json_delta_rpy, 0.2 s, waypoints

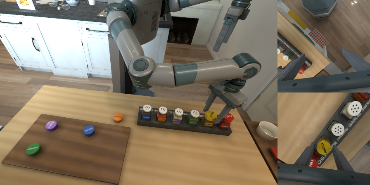R 717 -265 101, 0 0 -100, -89 45 0, 60. L 586 -17 318, 0 0 -100, 0 100 0, 128. Base. Camera 703 -799 593, -45 58 -68, 75 65 5

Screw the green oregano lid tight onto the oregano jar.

{"right": {"position": {"x": -13.8, "y": -18.6, "z": 28.6}, "rotation": {"roll": 0.1, "pitch": 0.1, "yaw": 8.0}}, "left": {"position": {"x": 0.4, "y": 0.0, "z": -0.5}, "rotation": {"roll": -0.1, "pitch": -0.1, "yaw": 0.0}}, "base": {"forward": -0.5, "left": 0.1, "turn_left": 0.0}}
